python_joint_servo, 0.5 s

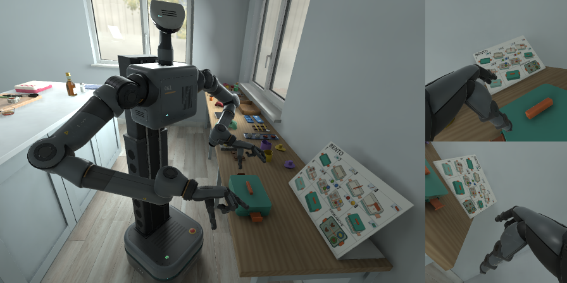R joints -6 62 -28 117 -35 -11 60, 544 -213 181, 68 2 -73, 56 64 53, 71, tips 17 -13 122, 29 105 124, 6 44 75, -13 40 66. L joints 12 62 -71 131 -37 -83 126, 445 173 139, 54 -8 -84, -75 -50 -44, 96, tips 16 12 122, 29 -106 123, 6 -107 125, -13 -40 66. Torso joints 706. Base. Camera 723 -633 669, -48 75 -46, 82 57 8
right.servo_j([-0.113, 1.083, -0.492, 2.036, -0.610, -0.194, 1.047])
right.gripper.move(0.071)
right.move_thumb(0.017, -0.013, 0.122)
right.move_index(0.029, 0.105, 0.124)
right.move_middle(0.006, 0.044, 0.075)
right.move_ring(-0.013, 0.040, 0.066)
left.servo_j([0.215, 1.091, -1.243, 2.282, -0.650, -1.456, 2.197])
left.gripper.move(0.096)
left.move_thumb(0.016, 0.012, 0.122)
left.move_index(0.029, -0.106, 0.123)
left.move_middle(0.006, -0.107, 0.125)
left.move_ring(-0.013, -0.040, 0.066)
torso.move(0.706)
base.move(0.000, 0.000, 0.000)

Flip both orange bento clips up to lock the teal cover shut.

right.servo_j([0.224, 1.120, -0.799, 1.954, -0.405, -0.172, 1.057])
left.servo_j([0.108, 1.248, -1.282, 2.192, -0.950, -1.356, 2.389])
left.move_thumb(0.017, 0.012, 0.122)
